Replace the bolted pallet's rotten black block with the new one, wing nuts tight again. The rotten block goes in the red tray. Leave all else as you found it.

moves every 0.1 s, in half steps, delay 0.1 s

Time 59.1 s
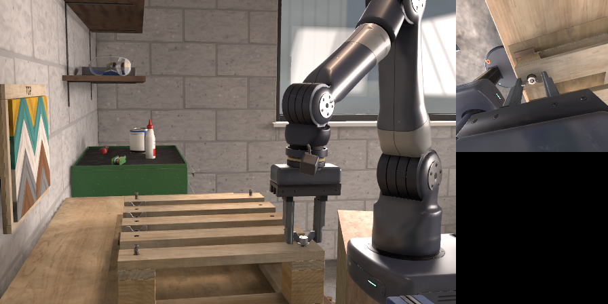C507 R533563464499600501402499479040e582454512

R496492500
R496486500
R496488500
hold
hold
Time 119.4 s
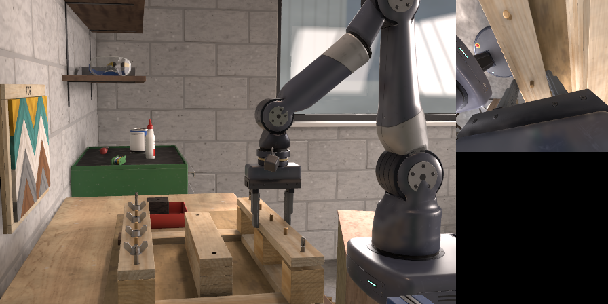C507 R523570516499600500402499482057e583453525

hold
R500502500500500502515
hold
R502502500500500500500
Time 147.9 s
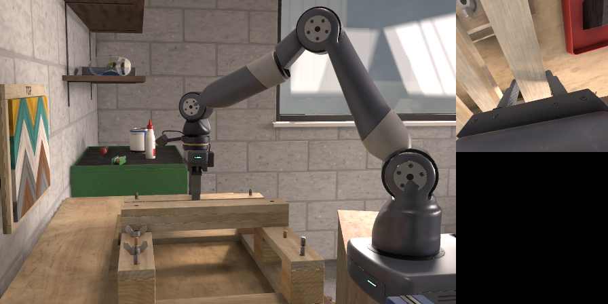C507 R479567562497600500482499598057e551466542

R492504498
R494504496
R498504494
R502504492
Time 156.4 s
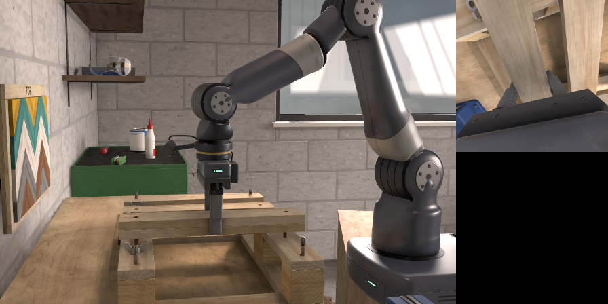C507 R493563483499600500482500598058e561461512

hold
R502508502
R502518502
R502520502
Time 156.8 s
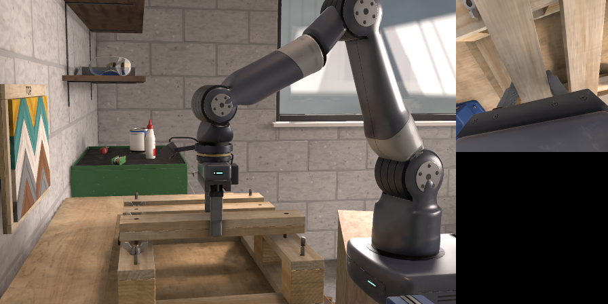C507 R493565484499600500482500598058e560462512

R502516502
R502508502
hold
hold
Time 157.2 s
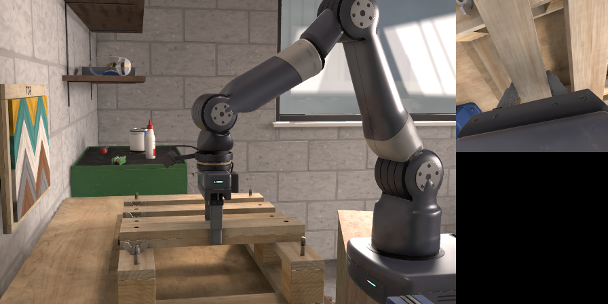C507 R493567484499600500482500598058e559462511

R502500502500500500511
hold
hold
hold
R500496500
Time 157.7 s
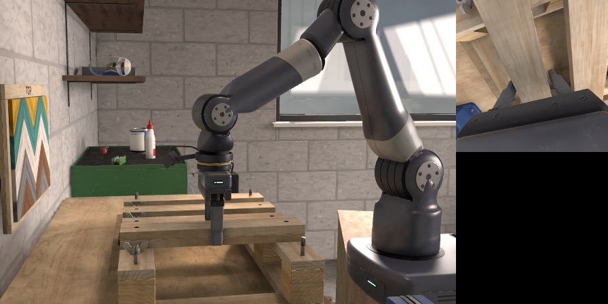C507 R493568484499600500482500598069e559462511

R500482500
R502470502
R502476502
hold
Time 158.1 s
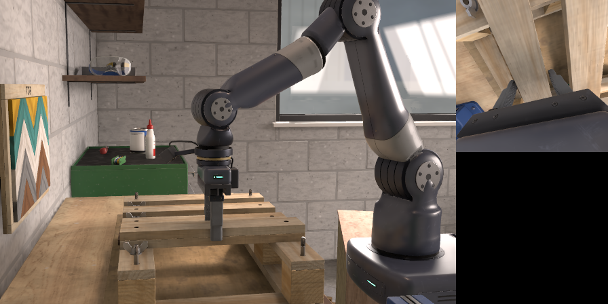C507 R493563484499600500482500598069e561461512

hold
hold
R500500502500500500476
hold
hold
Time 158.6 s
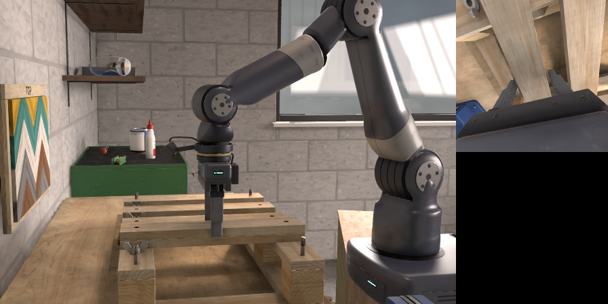C507 R493563483499600500482500598068e561461512

R502498502
hold
R502494502
R502478502
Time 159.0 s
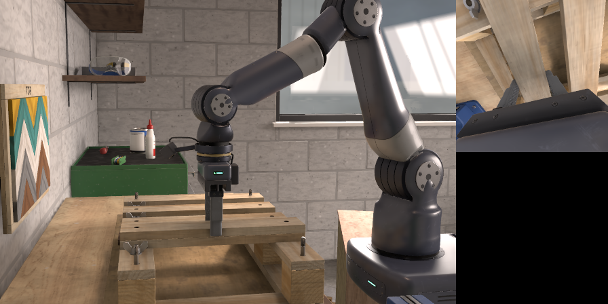C507 R493563484499600500482500598057e561461512

R502462496
R507462470
R511472439
R515486421
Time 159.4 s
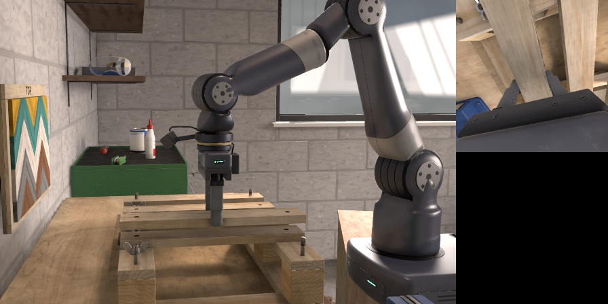C507 R494557481499600500482500598057e563460512

R516494415
R515498417
R513502429
R508508458
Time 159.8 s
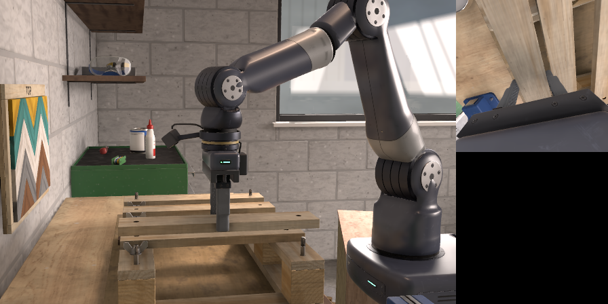C507 R497556463499600500482499598057e562462505

R503512488
hold
hold
hold
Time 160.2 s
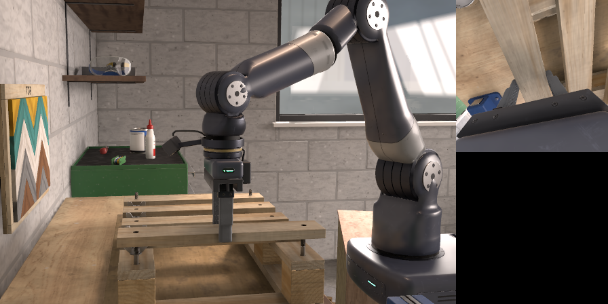C507 R498558457499600500482500598057e561464502

R500500502
R500504502
R500510502
R502512504
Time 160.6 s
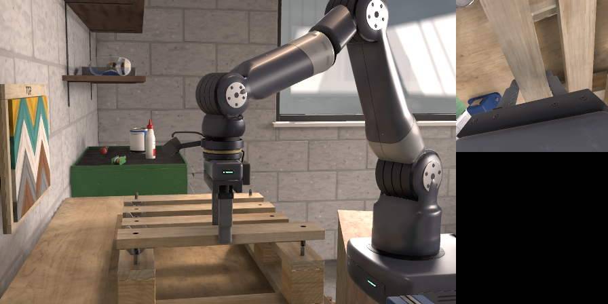C507 R498559457499600500482500598057e561464501

R502508504
hold
hold
hold
R500508502
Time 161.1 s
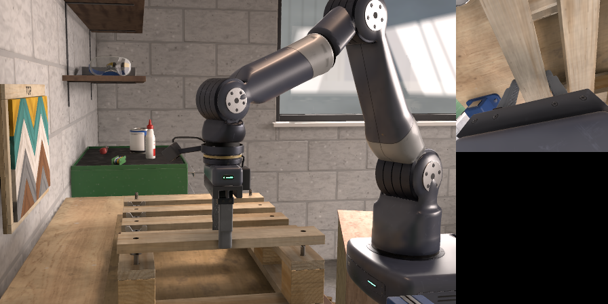C507 R498561457499600500482500598057e560464501

R500516502
R502520502
R502520502
R502520502
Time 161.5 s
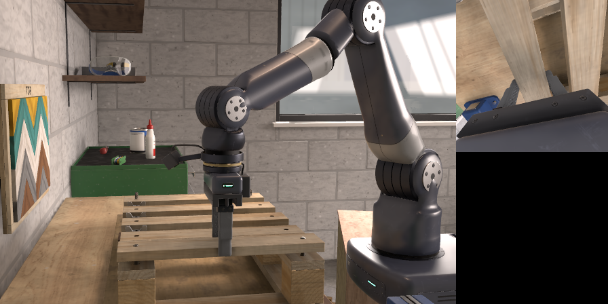C507 R498565457499600500482500598057e559465500

R500516502
R500508502
hold
hold
R502500502498500500510
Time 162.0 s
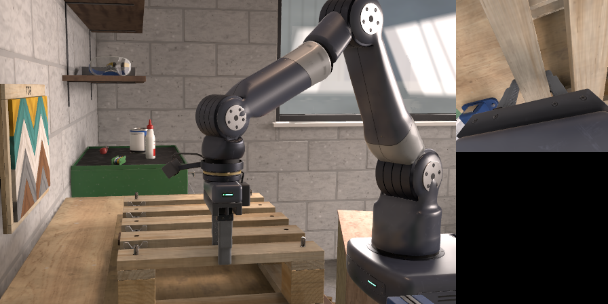C507 R498567457499600500482500598057e558466500

hold
R500500502500500500500
hold
R502488502
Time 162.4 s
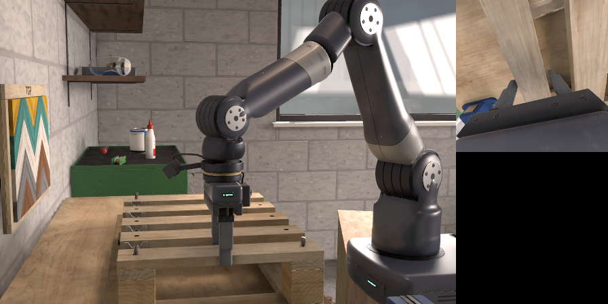C507 R498568457499600500482500598067e558466500

R502468502
R502454502
R500450502
R483460515500482500500
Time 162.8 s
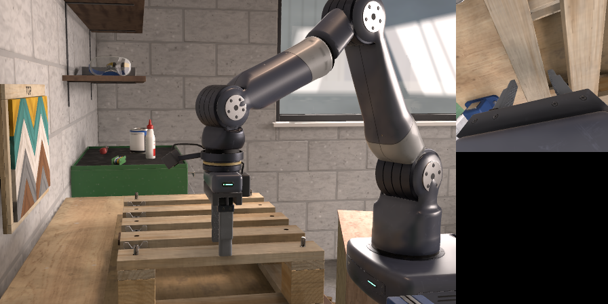C507 R498561457499600500482500598067e561464502

R454478540500450500500
R430492559500426500500
R423498565500416500500
R423498565500414500500
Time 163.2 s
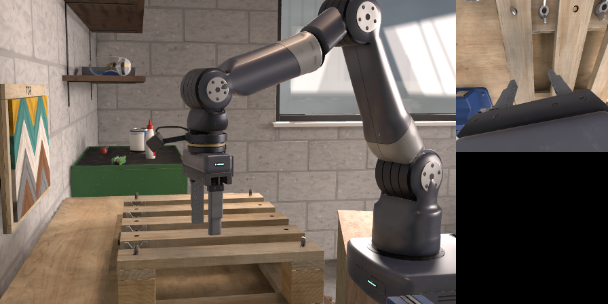C507 R489557464499600499452500588067e557465504

R423498565500414502500
R421500565500412502500
R421500565502412502500
R425504563502416500500
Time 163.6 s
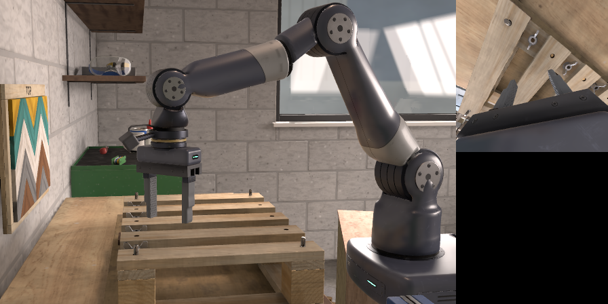C507 R471557478499600499409500541067e546471508

R432512559500420500500
R450514544500440502500
R477506521500470502500
hold
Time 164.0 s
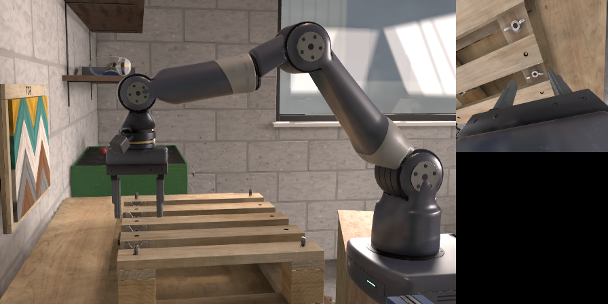C507 R457559490500600499401500486067e536478512

hold
hold
hold
R502524500500508500486
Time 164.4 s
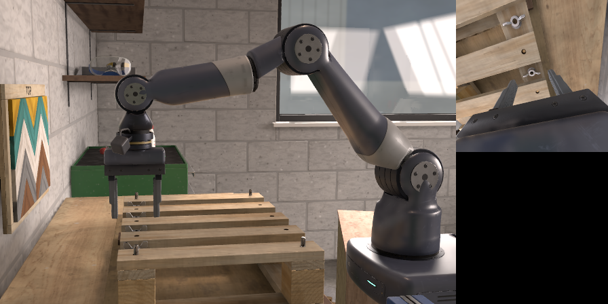C507 R456559490500600500402499482067e536479512

R502546500500514500500
R502542500500512500500
R502524500
R502508500
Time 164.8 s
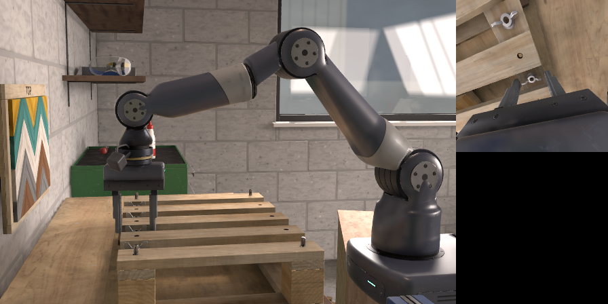C507 R456567490500600500401500490053e534481511

hold
R502498502
hold
R502498502500500500475
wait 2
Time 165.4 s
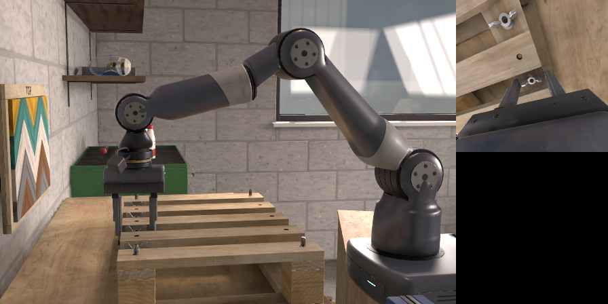C507 R456567490500600500401500490044e534481511

hold
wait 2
R502496502
R502478502
R502458502
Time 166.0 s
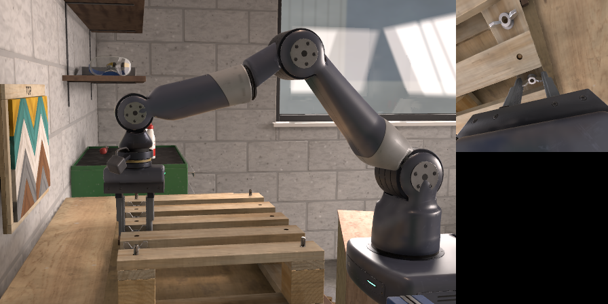C507 R456567490500600500401500490040e534481511

R502450502
R502454496
R507466466500498500500
R515482431500496500500
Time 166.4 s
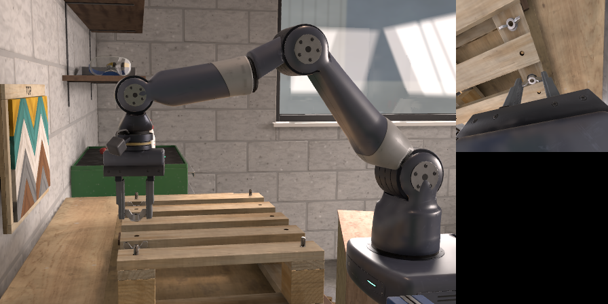C507 R456557489500600500401499490040e536479510

R518494411500494500500
R520496405500494500500
R520498405498496500500
R520500405498496500500
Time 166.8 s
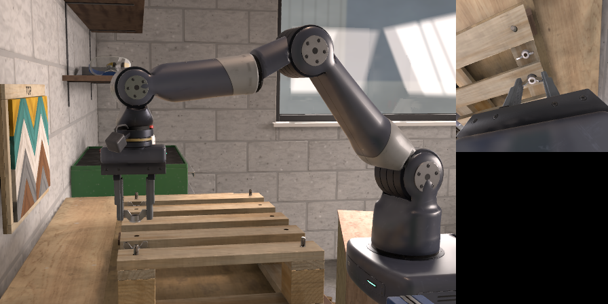C507 R459556472500600500401500486040e536480503

R518502413498494500500
R517504425
R510508458
R505510486500498500500
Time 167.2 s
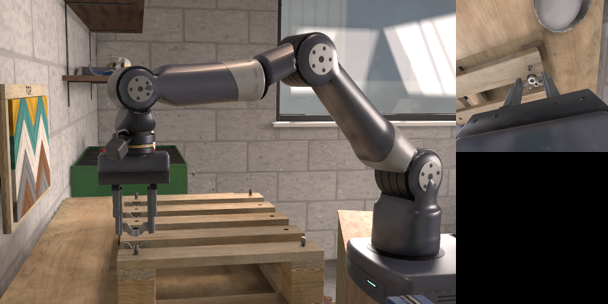C507 R463557453500600499401500483040e536485494

hold
R502500504
hold
hold
